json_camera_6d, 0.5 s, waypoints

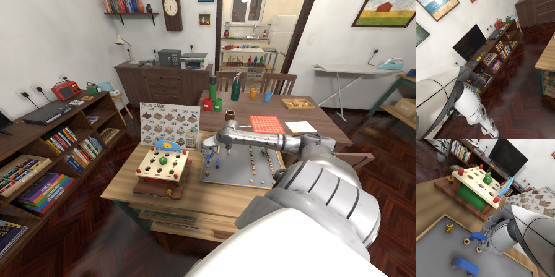R 4 105 827, 0 74 67, -99 -9 10, 9, tips 16 37 134, 25 63 136, 7 62 135, -11 40 67. L -512 262 48, 0 74 67, 84 36 -41, 104, tips 9 10 133, 25 -112 135, 6 -113 135, -11 -113 131. Base. Head -42 42. Camera 719, 0 -74 -67
{"right": {"position": [0.004, 0.105, 0.827], "rotation": [-0.135, 0.668, -0.731, -0.991, -0.089, 0.101], "gripper": 0.009, "thumb": [0.016, 0.037, 0.134], "index": [0.025, 0.063, 0.136], "middle": [0.007, 0.062, 0.135], "ring": [-0.011, 0.040, 0.067]}, "left": {"position": [-0.512, 0.262, 0.048], "rotation": [0.546, -0.561, 0.622, 0.838, 0.363, -0.408], "gripper": 0.104, "thumb": [0.009, 0.010, 0.133], "index": [0.025, -0.112, 0.135], "middle": [0.006, -0.113, 0.135], "ring": [-0.011, -0.113, 0.131]}, "base": [0.000, 0.000, 0.000], "head": [-0.733, 0.734]}

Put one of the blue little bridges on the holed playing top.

{"right": {"position": [-0.057, 0.068, 0.763], "rotation": [-0.126, 0.665, -0.736, -0.992, -0.084, 0.094], "gripper": 0.000, "thumb": [0.018, 0.052, 0.130], "index": [0.024, 0.055, 0.133], "middle": [0.007, 0.055, 0.132], "ring": [-0.011, 0.041, 0.067]}, "left": {"position": [-0.512, 0.262, 0.048], "rotation": [0.546, -0.562, 0.621, 0.838, 0.363, -0.408], "gripper": 0.104, "thumb": [0.009, 0.010, 0.133], "index": [0.025, -0.112, 0.135], "middle": [0.006, -0.113, 0.135], "ring": [-0.011, -0.113, 0.131]}, "base": [0.000, 0.000, 0.000], "head": [-0.733, 0.734]}
